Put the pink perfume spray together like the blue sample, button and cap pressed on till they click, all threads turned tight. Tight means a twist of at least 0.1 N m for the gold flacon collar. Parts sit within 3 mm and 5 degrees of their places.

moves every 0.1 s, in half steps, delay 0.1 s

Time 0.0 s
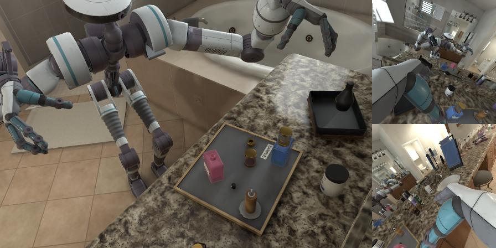C544 R395625387585550487479510403119t521486652i530630654m506630655e267671425 L579628461471562427408502538119t521513652i530370654m506370654e557692573

hold
Li499500500m500502500
Li497500500m500524498
Li494500500m500554482
Li493500499m502566454
Lm503546449
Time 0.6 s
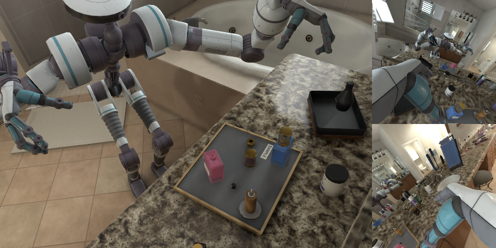C544 R395625387585550487479510403119t521486652i530630654m506630655e267671425 L579628461471562427408502538101t521514652i525371653m506413644e557692573

Lm502519464
hold
Lm500502492
Lm500501495
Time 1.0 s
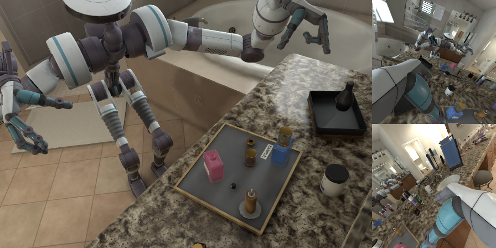C544 R395625387585550487479510403119t521486652i530630654m506630655e267671425 L579628461471562427408502538084t521514652i522374654m508445598e557692573

Le501490517
Le504472545
Le504458561
Le502452567
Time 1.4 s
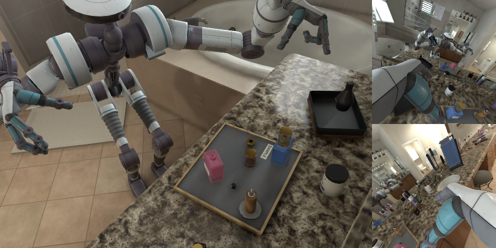C544 R395625387585550487479510403119t521486652i530630654m506630655e267671425 L579628461472563427408502538083t521514652i522374654m508446593e558689577

Le500448566
Le499446564
Le496446559
Le494444557
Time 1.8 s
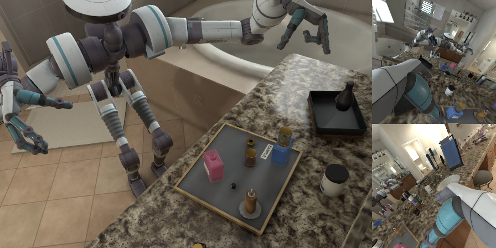C544 R395625387585550487479510403119t521486652i530630654m506630655e267671425 L579628461471563428408502538083t521514652i522375654m508446593e558678591

Le492442556
Le492444552
Le491446541
Le490448535
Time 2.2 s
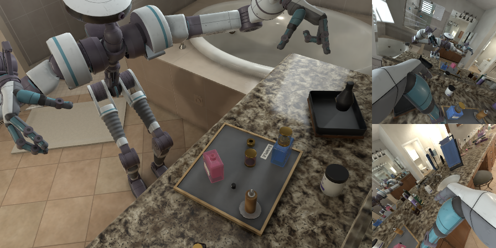C544 R395625387585550487479510403119t521486652i530630654m506630655e267670425 L579628461472563427408503538083t521514652i522375654m508446593e557667601

Le490454535
Le492464529
Le494470521
Le494472515
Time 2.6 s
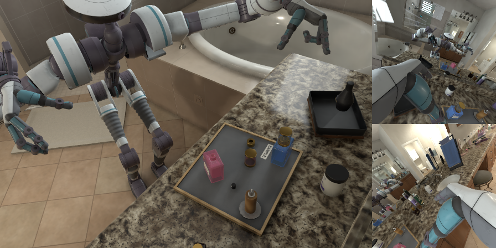C544 R395625387585550487479510403119t521486652i530630654m506630655e267671425 L579628461471563427408503538083t521514652i522375654m508446593e555658608

hold
Le497482510
hold
Le498486508
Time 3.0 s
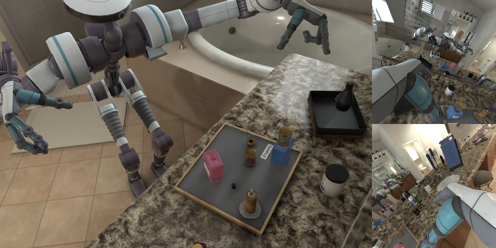C544 R395625387585550487479510403119t521486652i530630654m506630655e267671425 L579628461471562427408502538083t521514652i522374654m508446593e554653610

L500502500
Re501500498 Le496486507
hold
hold
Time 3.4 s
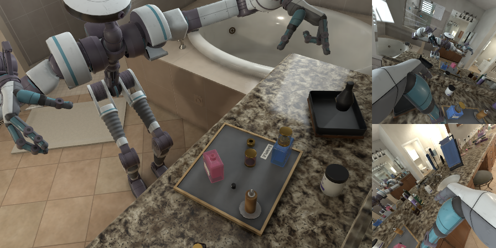C544 R395625387585550487479510403119t521486652i530630654m506630655e267671425 L579628461471563427408502538083t521514652i522375654m508446593e553651611

Le501492504
hold
Re501502498 Le499490504
hold
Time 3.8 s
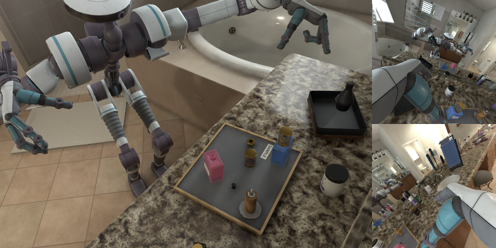C544 R395625387585550487479510403119t521486652i530630654m506630655e267671425 L579628461471562427408503538083t521514652i522374654m508446593e553650612

L500496500
hold
Re501500498 Le499492502
Re495498503
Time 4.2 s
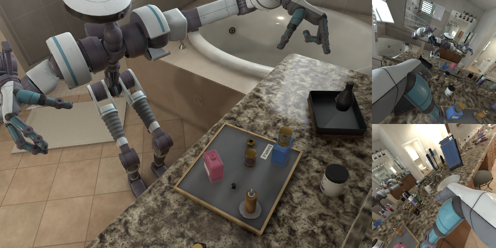C544 R395625387585550487479510403119t521486652i530630654m506630655e268671425 L579628461471562427408502538083t521514652i522375654m508446593e553649612

hold
hold
Le500494500
hold
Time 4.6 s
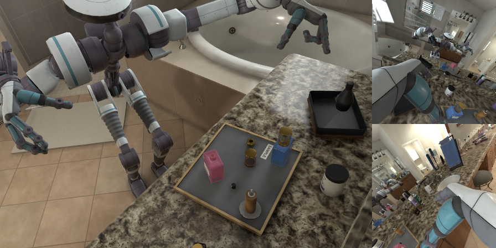C544 R395625387585550487479510403119t521486652i530630654m506630655e267671425 L579628461471562427408502538083t521514652i522374654m508446593e553648613

hold
hold
hold
Le499500498
Le498500499
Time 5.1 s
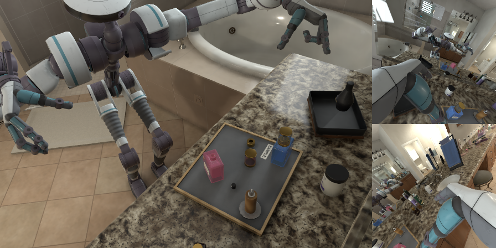C544 R395625387585550487479510403119t521486652i530630654m506630655e267671425 L579628461471562427408502538083t521514652i522375654m508446593e553648613

hold
hold
Le499500498
Le501496498
Le498498499
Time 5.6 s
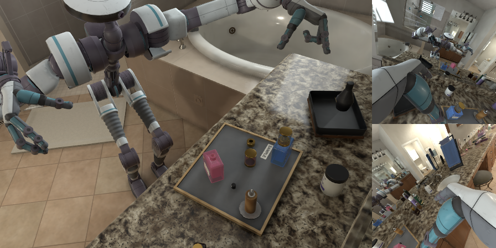C544 R395625387585550487479510403119t521486652i530630654m506630655e267671425 L579628461471562427408502538083t521514652i522375654m508446593e553648613

Le498498499
Le498498499
Re500498500 L500500500e496484507
hold
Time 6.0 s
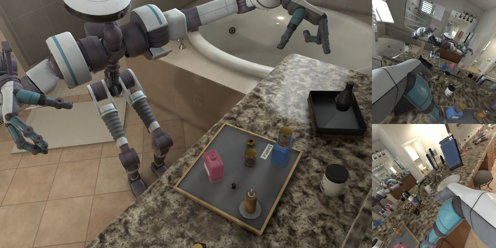C544 R395625387585550487479510403119t521486652i530630654m506630655e267671425 L579628461471562427408502538083t521514652i522375654m508446593e553647613

hold
hold
hold
hold
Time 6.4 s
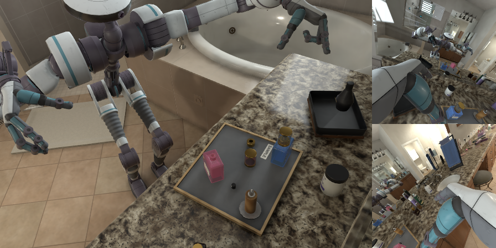C544 R395625387585550487479510403119t521486652i530630654m506630655e267671425 L579628461471562427408502539083t521514652i522375654m508446593e552646614

R508500500t500501500i500499500m500499500 L497500495t500499500i499502500
R516500500t500504501i500496501m500495500 L494502486t500496501i500505500
R527502501t500508501i500493501m500492500e480442511 L489502474t500493501i500507500
R532504499500498500500t500508501i500491501m500490500e491448504 L486500467t500490501i500506499
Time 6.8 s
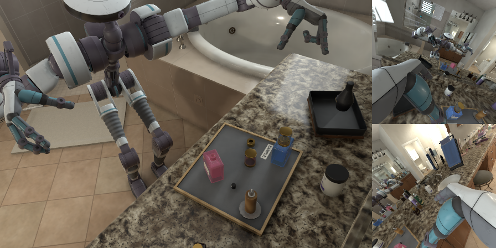C544 R397625387585550487479510403119t521488652i530628654m506629654e266668425 L578628460471562427408502539078t521512652i521381656m508446593e552645613

R538504498t500506500i500495500m500490500e524488474 L482500462502502501500t500489500i500506498e514490466
R553504496500494500500t500505500i500496500m500495500 L477502448502504501500t500489500i500506499
R570508495498490501500t500505500i500497500m500497500 L474506430504506499500t500490500i500508500
R580512496497488503500t500502500i500501500 L470504421502506499500t500490500i500509500
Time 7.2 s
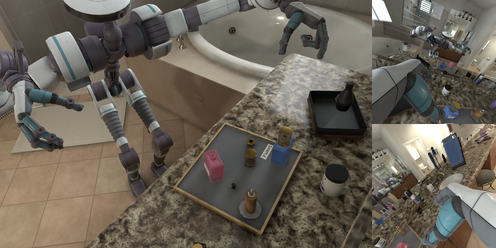C544 R405625387585551488481510402101t522497653i530619655m506617654e271664420 L574628453470563428408502540061t522499653i522389654m508446593e555643607

R582512498497488503500t500506501i500497500m500497500 L468504422502508501500t500489500i500510500
R579510499498488501500t500501500i500499500m500499500 L467504426502508501500t500489500i500511500
R579512499498486501500t500501500i500501500 L467504426502508499500t500489500i500511500
R579518499498486501500t500498500i500499500 L467508424502506499500t500490500i501511500
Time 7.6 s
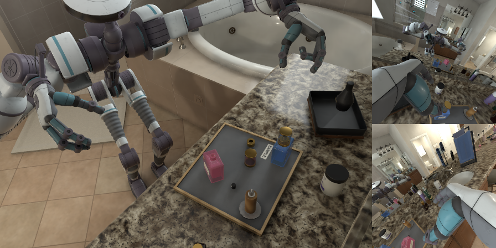C544 R422628387585553495490507401093t522502654i530616655m506615654e290672406 L568629436466564431411501545042t522486653i522401655m508446593e559638593

R580520498498488501500 L468510422502506501500t500491500i501511500e511476432
R579522499498488501500 L465510424504508501500t500491500i500505500
R577524501498488501500 L465510426502508499500t500491500i500505500
R575524500498488501500 L465514426502508499500t500495499i501508499m500499498
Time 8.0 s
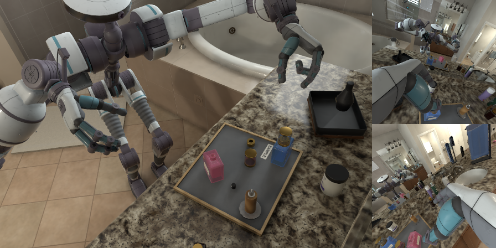C544 R438632387584554502499506400095t522500654i530615655m506615654e306677398 L561631421463566435413500550024t521474653i523414655m508446593e562633579

R575528500498488501500 L467516426502506501500t500501500i500501500m500499500
R577530501498488501500 L467518426502506501500t499500500i500500501e501484430
R576534503498488501500 L467522426502506499500t500496499i500504499m500500501e499484431
R572536504498488501500 L464522428502508499500t501484497i502516496m500500496e497488429
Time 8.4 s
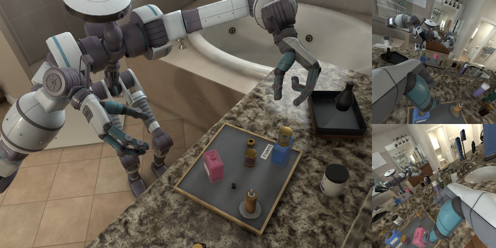C544 R454638387582556509508504400095t522500654i530615655m506615654e319681395 L554634405459568439416499554019t521470653i523416655m508445593e563631564

R569540505498488501500 L464528430502508501500t500499501i500499500m500501500e496494432
R569540505496488501500 L466528430502508501500t500503501m500500501
R569544507498488501500 L465536432504506501500
R565546506498488501500 L467538434502506501500
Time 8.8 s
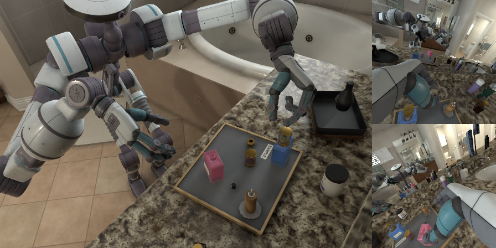C544 R469646389580558515517502401095t522500654i530615655m506615654e330686393 L546639391456569443419497559012t521465653i523420654m508446592e562629549

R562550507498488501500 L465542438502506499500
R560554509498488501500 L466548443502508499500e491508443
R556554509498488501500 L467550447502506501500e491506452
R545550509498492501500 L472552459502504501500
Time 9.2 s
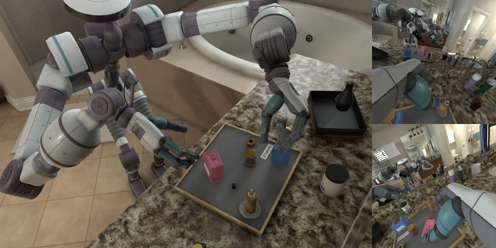C544 R482656390578559521526501403095t522500654i530615655m506615654e339691393 L539648378453571447423496563015t522467653i523417655m508445593e560630536

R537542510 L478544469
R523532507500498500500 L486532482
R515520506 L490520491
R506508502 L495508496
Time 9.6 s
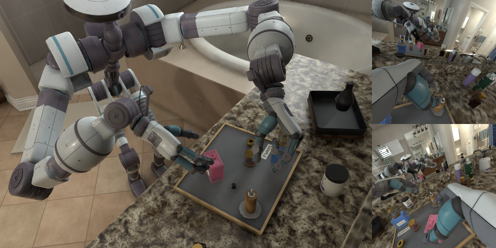C544 R490665392576560524530500405095t522500654i530615655m506615654e343696395 L534657371452571449424495565015t522467653i523417655m508445593e559633529

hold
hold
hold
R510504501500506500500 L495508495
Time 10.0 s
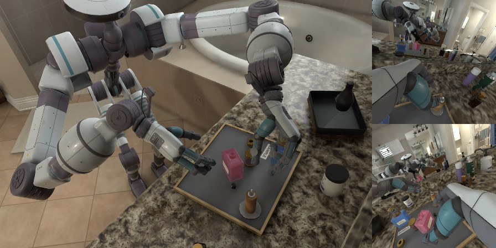C544 R491666392576560524530500405095t522500654i530615655m506615654e344697395 L533658370452571448424495564015t522467653i523417655m508445593e559633529

R522510504500512500500 L491518487
R538518506500522500500 L484532477500502500500
R545524509500528500500 L479542471
R549536510500530500500 L477544471e492508471
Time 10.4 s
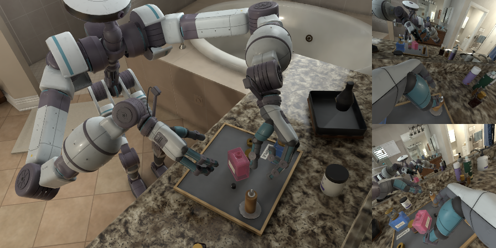C544 R495668393578560518522500402095t522500654i530615655m506615654e349698395 L532662368452571449424495565015t522467653i523417655m508445593e558634526

R543548508500526500500 L480536476
R536558506 L482526482
R529562502 L485524487
R523552500 L489518489
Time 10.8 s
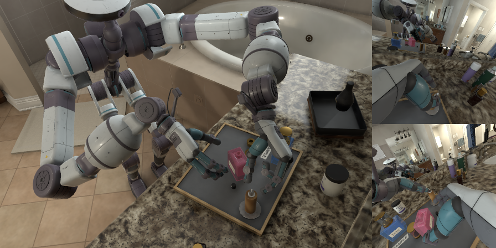C544 R504677394580560505506501400095t522500654i530615655m506615654e361703398 L527670363452571449424495565015t522467653i523417655m508445593e557636521

R515536500 L493516490
R510524501 L494510492
R506514502 L495506496
R502506501
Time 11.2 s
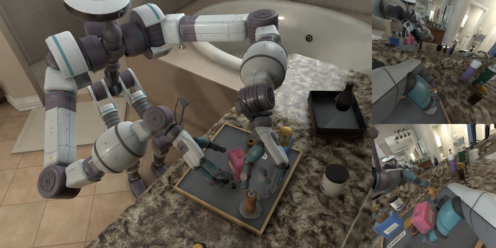C544 R507686394580560505506501400095t522500654i530615655m506615654e361708400 L526673361452571449424495565015t522467653i523417655m508445593e556638519

L500502500
hold
hold
R492482500
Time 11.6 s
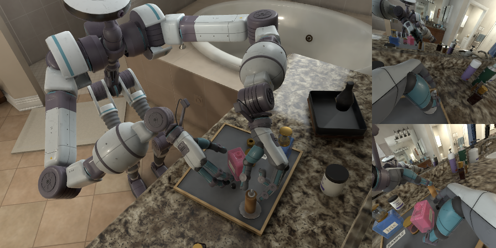C544 R508686394580560505506501400095t522500654i530615655m506615654e361708400 L525673360452571449424495565015t522467653i523417655m508445593e556638518

R484462500e503488490
R471432498
R467420499
R469422498
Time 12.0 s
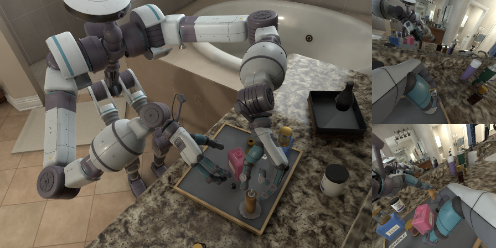C544 R505680394580560505506501400095t522500654i530615655m506615654e361706398 L525674360452571449424495565015t522467653i523417655m508445593e556639518

R477448500499500502500
R490472499
hold
hold
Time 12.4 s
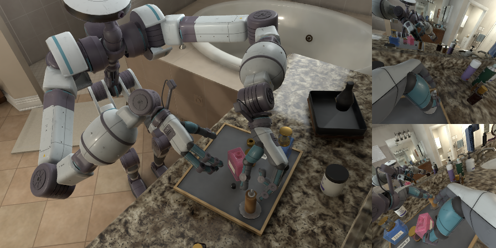C544 R500667393580560504505500400095t522500654i530615655m506615654e361699395 L525673361452571449424495565015t522467653i523417655m508445593e556639518

hold
R504494499499498504500 L500490500
R511488499497494510500 L499480502e499482504
R524486496497488518500 L505464505
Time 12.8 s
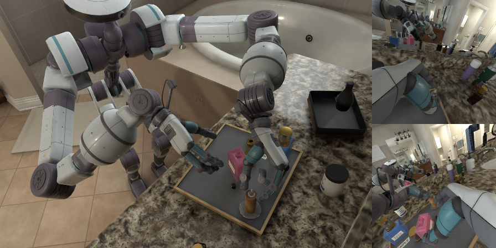C544 R500667393579561505506500400095t522500654i530615655m506615654e361698395 L525673360452571449424495565015t522467653i523417655m508445593e556639518

R533490495495484526500 L509454511
R537492494494482529500 L516452517
R539496494494480529500 L523456523
R539500494496480530500 L529466531
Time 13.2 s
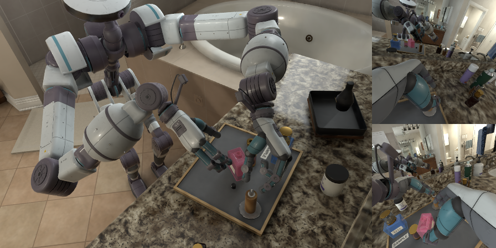C544 R505665392567573510516499401095t522500654i530615655m506615654e368688392 L527664362452571449424495565015t522467653i523417655m508445593e556635520

R535502495494482527500e529468494 L532476534e511490536
R528506497496486522500e540470499 L526490526
R519508499498492516500 L516500517
R511508499498496508500 L505508505
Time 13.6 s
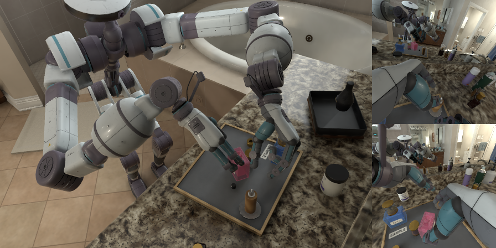C544 R512666392551585515529500404095t522500654i530615655m506615654e377679391 L533659369452571448424496565015t522467653i523417655m508445593e558633527

hold
L500500500
hold
hold
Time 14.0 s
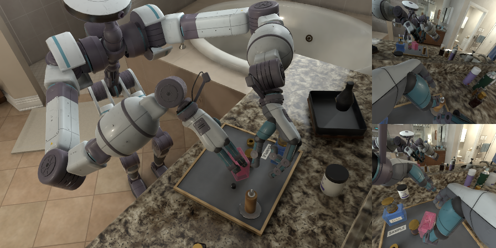C544 R513667392547587515531500405095t522500654i530615655m506615654e379678391 L533660369452571449424495565015t522467653i523417655m508445593e559634528

hold
R503518503
R509536507
R516558509
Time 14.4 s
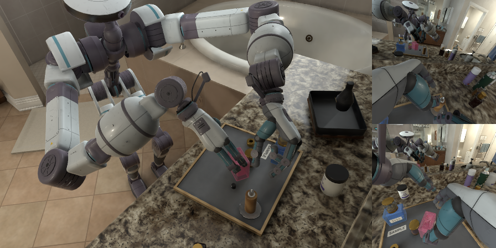C544 R513668392548587515531500405095t522500654i530615655m506615654e379678391 L534660369452571449424495565015t522467653i523417655m508445593e559634528

R521566508
R519564507
R513544504
R508528502
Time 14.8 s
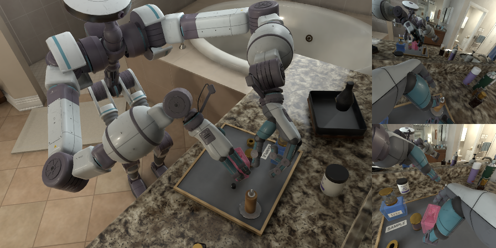C544 R517681394547587515531500405095t522500654i530615655m506615654e379685393 L534660369452571449424495565015t522467653i523417655m508445593e559634528

R504516501500502500500
hold
hold
hold
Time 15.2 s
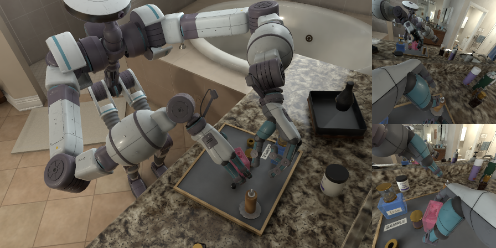C544 R518685394548587515530500405095t522500654i530615655m506615654e379687393 L534660369452571449424495565015t522467653i523417655m508445593e559634528

Rt500502500i500498500m500496500
Rt500503500i500496500m500495500
Rm500495500
Rt500503500i500496500m500495500
Rt500503500i500496500m500495500
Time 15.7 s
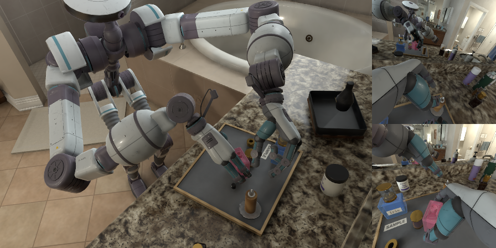C544 R518685394548587515530500405088t522503654i530612655m506610654e379687393 L534660369452571449424495565015t522467653i523417655m508445593e559634528

Ri500496500m500495500
Rt500503500i500496500m500495500
Rt500503500i500496500m500495500
Rt500503500i500496500m500495500
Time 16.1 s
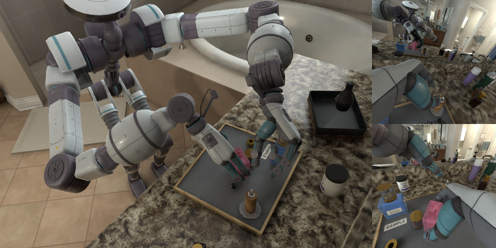C544 R518685394548587515530500405079t522506654i530607655m506604655e379687393 L534660369452571449424495565015t522467653i523417655m508445593e559634528

Rt500503500i500496500m499500500
Rt500503500i500496500m500501500
Rt500503500i500495500
Rt500504500i500495500
Ri500501500
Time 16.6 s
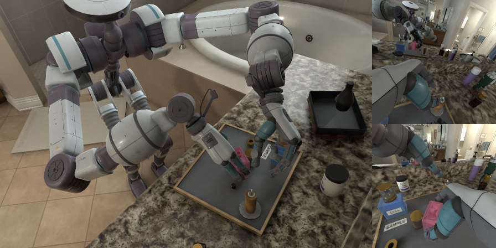C544 R518685394548587515530500405072t522510654i530601655m506603655e379687393 L534660369452571449424495565015t522467653i523417655m508445593e559634528

Ri500498500m500499500
Rt500510499i500493499m500496499
Rt501516499i500488499m500494499
Rt501518499i500487499m500494499
R500498500t501519498i500485498m500492499
R500494500
R494490500500498500500t501519498
R482488497500494500500t502520498
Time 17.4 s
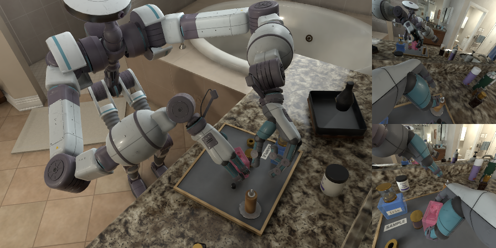C544 R518685394547587515530500405067t521513653i530599655m506600654e379686393 L534660369452571449424495565015t522467653i523417655m508445593e559634528

R461488491500486500500e458506494
R441492488500476500500
R430494484501470498500
R426496483501468498500
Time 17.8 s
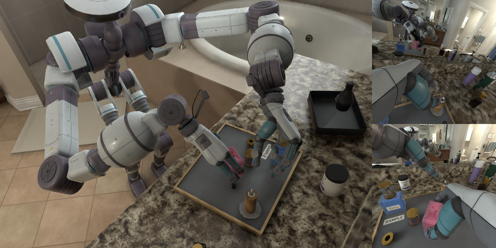C544 R511683393545587519539500408067t521512653i530599654m506600654e372687392 L534660369452571449424495565015t522467653i523417655m508445593e559633528

R435500486500472500500
R451502490500478500500
R468506495502486501500
R482506497
